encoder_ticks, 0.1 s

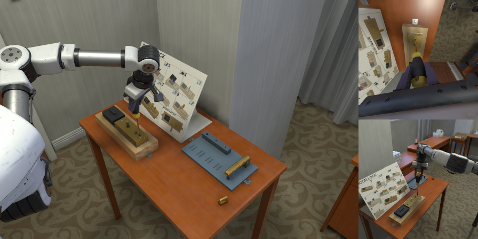R joints -51 111 90 108 85 101 38, 715 45 235, 4 39 -92, -100 7 -1, 33. Torso joints 679. Base. Camera 79 -504 865, 65 38 -65, 48 -88 -4
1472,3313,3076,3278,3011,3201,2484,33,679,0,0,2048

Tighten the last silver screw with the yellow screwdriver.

1442,3307,3066,3324,3055,3162,2608,0,679,0,0,2048
